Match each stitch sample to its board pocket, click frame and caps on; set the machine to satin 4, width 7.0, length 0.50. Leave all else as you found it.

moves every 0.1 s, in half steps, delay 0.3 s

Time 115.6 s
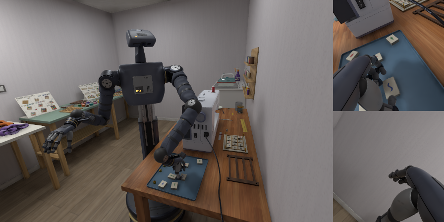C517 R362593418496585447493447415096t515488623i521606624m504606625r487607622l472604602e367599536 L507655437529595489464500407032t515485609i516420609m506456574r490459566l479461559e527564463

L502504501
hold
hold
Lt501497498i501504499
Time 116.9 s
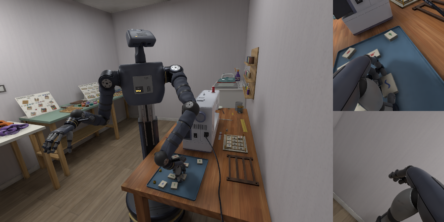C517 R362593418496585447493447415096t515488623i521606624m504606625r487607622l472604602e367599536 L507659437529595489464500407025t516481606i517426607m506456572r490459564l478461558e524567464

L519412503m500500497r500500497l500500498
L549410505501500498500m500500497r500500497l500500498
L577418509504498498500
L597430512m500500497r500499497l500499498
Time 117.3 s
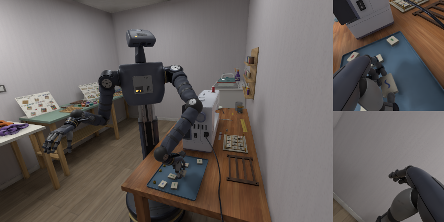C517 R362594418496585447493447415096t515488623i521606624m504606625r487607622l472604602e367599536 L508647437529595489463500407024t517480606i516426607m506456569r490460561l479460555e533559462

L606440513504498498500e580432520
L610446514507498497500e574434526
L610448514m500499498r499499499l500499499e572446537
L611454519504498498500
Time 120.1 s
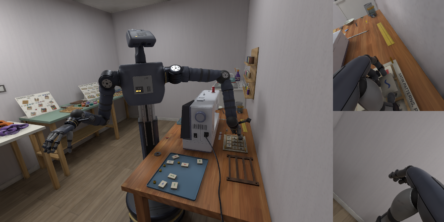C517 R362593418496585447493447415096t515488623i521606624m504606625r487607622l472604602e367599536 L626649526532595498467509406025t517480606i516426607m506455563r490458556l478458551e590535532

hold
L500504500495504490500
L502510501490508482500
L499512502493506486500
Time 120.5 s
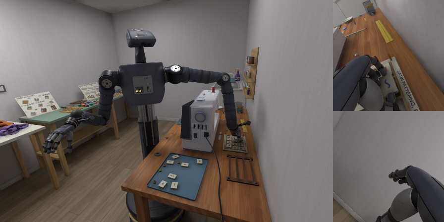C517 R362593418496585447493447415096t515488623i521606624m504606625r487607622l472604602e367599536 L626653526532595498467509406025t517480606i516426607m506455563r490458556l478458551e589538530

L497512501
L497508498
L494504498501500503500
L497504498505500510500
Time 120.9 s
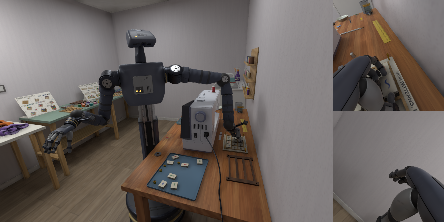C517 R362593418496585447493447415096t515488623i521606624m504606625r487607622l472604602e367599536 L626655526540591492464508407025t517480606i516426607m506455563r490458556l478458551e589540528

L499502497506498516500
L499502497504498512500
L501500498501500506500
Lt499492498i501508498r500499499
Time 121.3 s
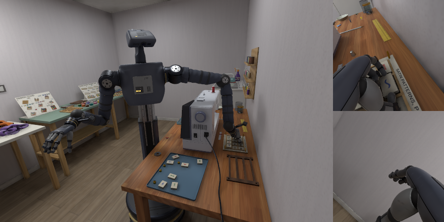C517 R362593418496585447493447415096t515488623i521606624m504606625r487607622l472604602e367599536 L626656526536593494464508407025t517480606i517426607m506455563r490458556l478458551e589540528

hold
Lt499494499i501506499r500499500
Lt500498500i500502500r500500501
Lt500501500i500499500r500501500
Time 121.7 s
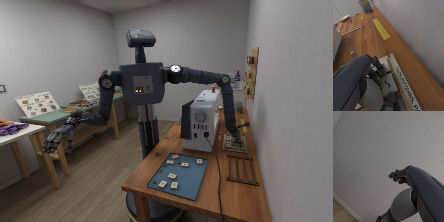C517 R362593418496585447493447415096t515488623i521606624m504606625r487607622l472604602e367599536 L626656526532595495464508407025t517480606i516426607m506455563r490458556l478458551e589540528

Lt500502500i500498499
Lt499503501i500497499
Lt500504502i500497501
Lt500502501i499497502m500500501r500500501l500500501
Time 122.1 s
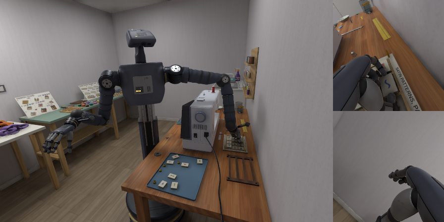C517 R362593418496585447493447415096t515488623i521606624m504606625r487607622l472604602e367599536 L626656526532595495464508407026t516481607i516425608m506455563r490458556l478458551e589540528

Lt500502501m500501503r500501502l500501502
L500498500
L499480502499500502500r500500502
L499456497498502503500
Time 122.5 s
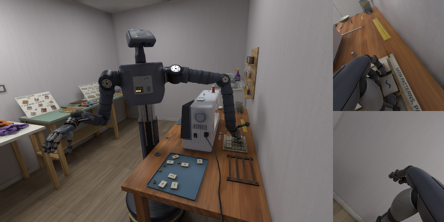C517 R362593418496585447493447415096t515488623i521606624m504606625r487607622l472604602e367599536 L625656526532594495464508407031t516484608i516422608m506455563r490458557l478458552e589540528

L489436476496502502500m500500504r500500502l501501502
L476430449m500500506l501501504
L462438418497500501500m500500506r500500502l500500503
L454450399m500500504r500500502l500500503
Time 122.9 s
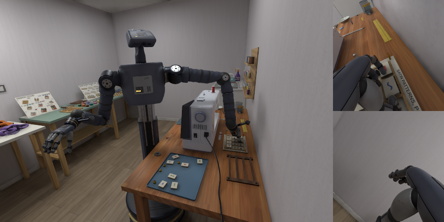C517 R363593418496585447493447415096t515488623i521606624m504606625r487607622l472604602e367599536 L625650525531595494463506407032t516485608i516421609m506456566r490459559l478459553e590533534

L448456388m500500503r500500502
L447456387r500500502
L443458389500498500500r500500502l500500501
L440460390500496500500r500500502e493512429
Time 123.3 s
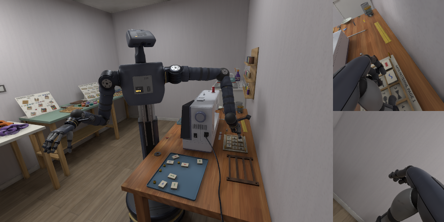C517 R362593418496585447493447415096t515488623i521606624m504606625r487607622l472604602e367599536 L617637507530595492463504407032t516485608i516421609m506456573r490459562l478460557e590531533

L439462392500494500500r500500502l501500501
L437462391500494500500r500500502
L433466393500492500500
L431468396500490500500r500501501l500501501
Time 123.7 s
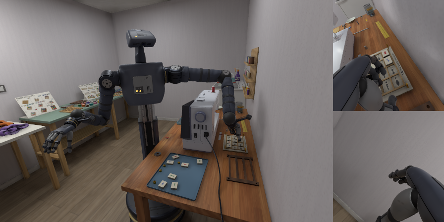C517 R362593418496585447493447415096t515488623i521606624m504606625r487607622l472604602e367599536 L605628484531595493465504406032t516485608i516421609m506456574r490459564l478460558e589534520

L429468397500488500500
L426470397500486500500
L423472398500484500500
L421476401500484500500e438500401
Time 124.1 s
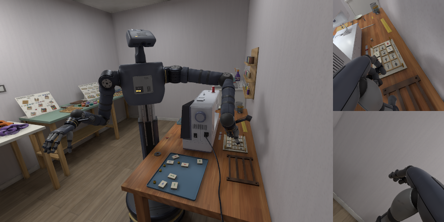C517 R362593418496585447493447415096t515488623i521606624m504606625r487607622l472604602e367599536 L593622464531595495470504405032t516485608i516421609m506456574r490459566l479460559e585537506

L411484409500480500500e425486395
L403492418498472499500e417482404
L392504435497464501500e414500416
L386516452497460501500e418520435
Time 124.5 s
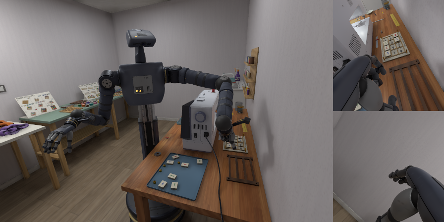C517 R362593418495585447493447415096t515488623i521606624m504606625r487607622l472604602e367599536 L574616440531595499483505402032t516485608i516421609m506456574r490460566l479461560e570538480

L383532475497454501500
L383544493497450501500
L386552510497450501500
L389556521498450499500
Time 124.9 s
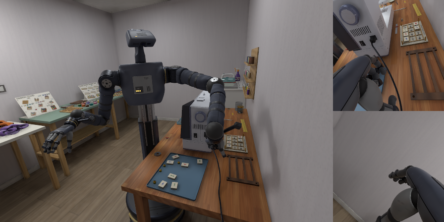C517 R362594418496585447493447415096t515488623i521606624m504606625r487607622l472604602e367599536 L551617428531595506510503401032t516485608i516421609m506456574r490460566l479461560e552541465

L392558528498448499500
L392560528497446501500
L393560529497446501500
L393560529497448501500
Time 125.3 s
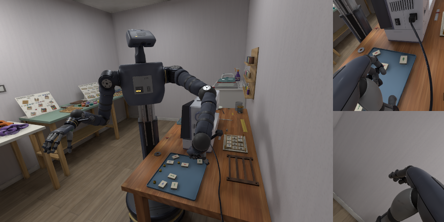C517 R362593418496585447493447415096t515488623i521606624m504606625r487607622l472604602e367599536 L526628430527595517546502411032t516485608i516421609m506456574r490460566l479461560e544551463

L398558529497452501500
L410556525497456501500
L440556516497470501500
L470552509499484502500
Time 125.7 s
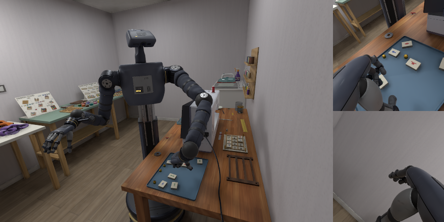C517 R362593418496585447493447415096t515488623i521606624m504606625r487607622l472604602e367599536 L503641436520595525576501435032t516485608i516421609m506456574r490460566l479461560e541560466

L492534505
hold
L501502498497500501500
hold
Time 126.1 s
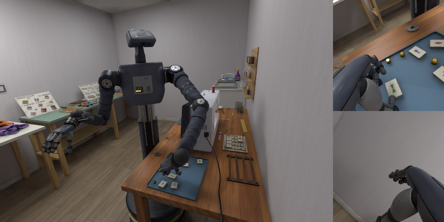C517 R362593418496585447493447415096t515488623i521606624m504606625r487607622l472604602e367599536 L491652439515595528587500451032t516485608i516421609m506456574r490460566l479461560e537566468

hold
L505512503
L508524503500498500500
L505526503
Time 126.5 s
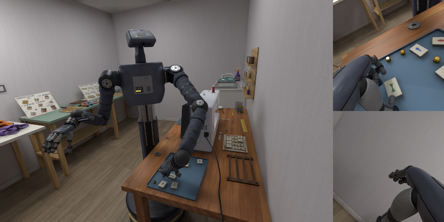C517 R362593418496585447493447415096t515488623i521606624m504606625r487607622l472604602e367599536 L491653439515595527587500451032t516485608i516421609m506456574r490460566l479461560e537566468

L502520501
L500514500
L500508500
hold
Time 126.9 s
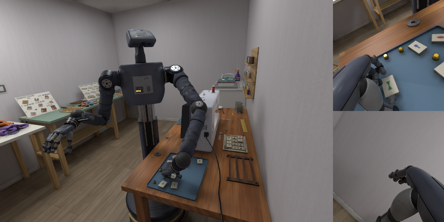C517 R362593418496585447493447415096t515488623i521606624m504606625r487607622l472604602e367599536 L492657440515595527588500452032t516485608i516421609m506456574r490460566l479461560e535568468

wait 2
Lt500496498i501505499
hold
Lt500496498
Lt500496499
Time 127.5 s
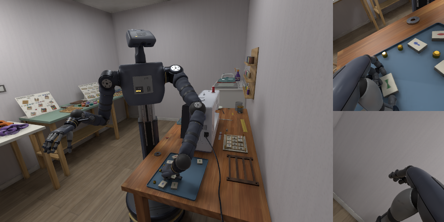C517 R362593418496585447493447415096t515488623i521606624m504606625r487607622l472604602e367599536 L492659440515595527588500452032t516485608i516421609m506456574r490460566l479461560e534569469

Li500503499m500500499r500500499l500500499
Lt501495499i501507498m500500497r500500497l501500497
Lt501493499i501509497
Lm500500497r500500497l501499497
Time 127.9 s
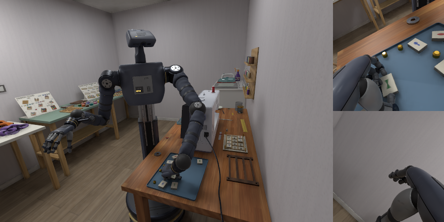C517 R362593418496585447493447415096t515488623i521606624m504606625r487607622l472604602e367599536 L492659440515595527588500452025t516481606i516425608m506456574r490460566l479461560e534569469

L500488500t500492498m500500497r500500497l501500497
L502466501m500500497r500500497l501500498
L516444501500508500500i501508498m500500497r500500497l500500498
L544430502500520500500m500500497r500500497l500500498
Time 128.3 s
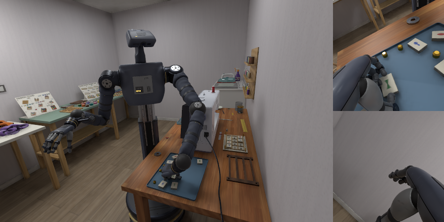C517 R362593418496585447493447415096t515488623i521606624m504606625r487607622l472604602e367599536 L492659440515595527588500452024t516481607i516427607m506456570r490460562l479461556e535569468

L572428506502534501500
L597434508503544502500m500500497r500499498l500499498
L612440508503550502500
L616440508503552502500
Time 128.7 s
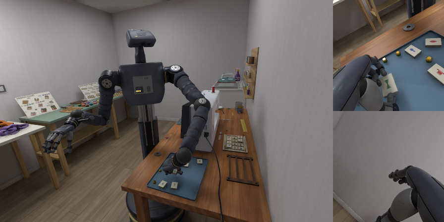C517 R362593418496585447493447415096t515488623i521606624m504606625r487607622l472604602e367599536 L498646440517595525583500444024t516480607i516426608m506456567r490460559l479461553e545561468

L616440508504554500500m500499498r499499499l500499499
L616442508504554500500
L617444511506554502500
L617446514504552500500r500498499l500499499
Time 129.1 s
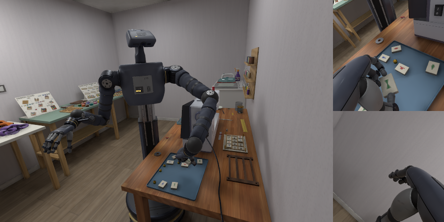C517 R362593418496585447493447415096t515488623i521606624m504606625r487607622l472604602e367599536 L522633442523595519557502418024t516480607i516426608m506456564r490459557l479460552e555551470

L620452520506550499500
L621464530506548499500
L620478542503546499500
L618492553503540499500
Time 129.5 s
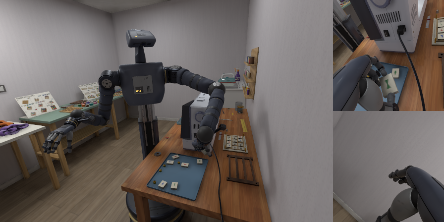C517 R362593418496585447493447415096t515488623i521606624m504606625r487607622l472604602e367599536 L547621444528595511522505403025t516481607i516426608m506455563r490458556l478458551e566541476

L614506564504534498500
L606520571504528498500
L599530578501522498500
L594538582501520498500
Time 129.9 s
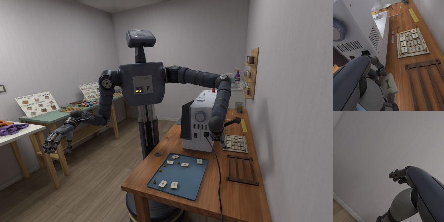C517 R362593418496585447493447415096t515488623i521606624m504606625r487607622l472604602e367599536 L572618454531595504491507401025t516481607i516426608m506455563r490457556l478458551e578536491

L588540585501518498500
L583542589500514500500
L577546595500510500500
L570548598501506498500
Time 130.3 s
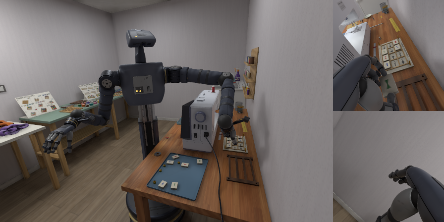C517 R362593418496585447493447415096t515488623i521606624m504606625r487607622l472604602e367599536 L591623468532595500476508403025t516481607i516426608m506455563r490457556l478458551e584535504

L563550602501504498500
L557550603500502500500
L551552602
L546554594
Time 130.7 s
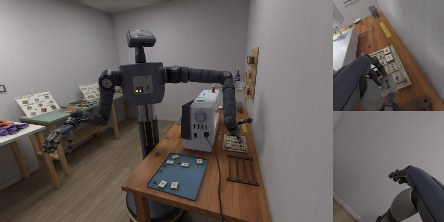C517 R362593418496585447493447415096t515488623i521606624m504606625r487607622l472604602e367599536 L609635491532595498468509406025t516481607i516426608m506455563r490457556l478458551e589534521

L537554572
L520554539
L506544513
L499522502
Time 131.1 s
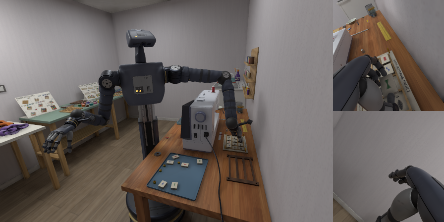C517 R362593418496585447493447415096t515488623i521606624m504606625r487607622l472604602e367599536 L620646512532595498467509406025t516481607i516426608m506455563r490457556l478458551e589536527

hold
hold
hold
L500504500498504489500
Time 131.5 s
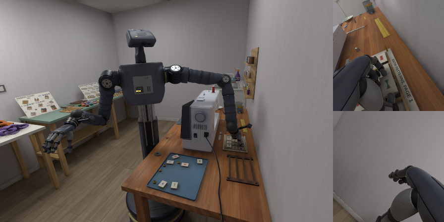C517 R362593418496585447493447415096t515488623i521606624m504606625r487607622l472604602e367599536 L621654515532595498467509406025t516481607i516426608m506455563r490457556l478458551e588540524

L500508500497506479500
L498512499498504482500
L498512499e495518497
L496510500
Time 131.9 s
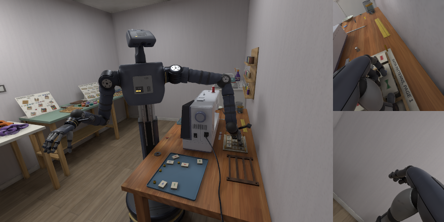C517 R362593418496585447493447415096t515488623i521606624m504606625r487607622l472604602e367599536 L622654515537593496466510407025t516481607i516426608m506455563r490457556l478458551e588541522

L496504500501500503500
L497502498503500509500
L499502497505498518500
L499502497505498515500
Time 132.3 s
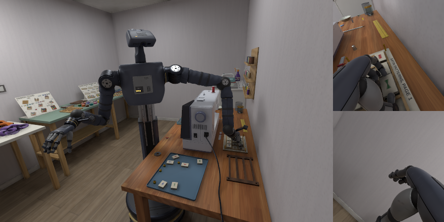C517 R362593418496585447493447415096t515488623i521606624m504606625r487607622l472604602e367599536 L621656514542591495465511407025t516481607i516426608m506455563r490457556l478458551e587544522

hold
hold
Lt500494498i501506498
Lt500498500i500502500
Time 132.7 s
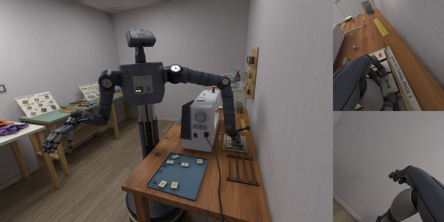C517 R362593418496585447493447415096t515488623i521606624m504606625r487607622l472604602e367599536 L621656514534594498465511407025t517480607i516426608m506455563r490457556l478458551e587543522

Lt500501500i500499500
Lt499502501i500498500
Lt499504502i500497500
Lt499504503i499497500
Lt499505503i499497500
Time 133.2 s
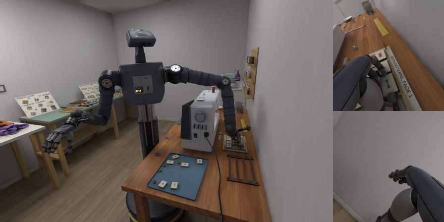C517 R362593418496585447493447415096t515488623i521606624m504606625r487607622l472604602e367599536 L621656514534594498465511407026t517481607i516425608m506455563r490457556l478458551e587543522

hold
Lt498505502
Lt498506502
L501500498
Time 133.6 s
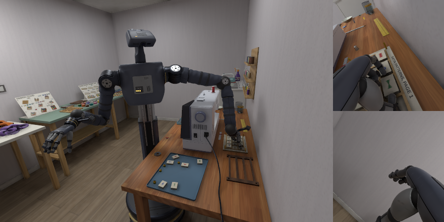C517 R362593418496585447493447415096t515488623i521606624m504606625r487607622l472604602e367599536 L621656514534594498465511407029t517483608i516421608m506455563r490457556l478458551e587543522

L501482498499502502500t498506502
L499460494495502504500t498505501
L491436477493502503500t500500499i500500501m500501503r500501502l500501502
L479424455493502503500t501497498m500501506r500501504l500501503
L464428427496502502500r500503505l501502506
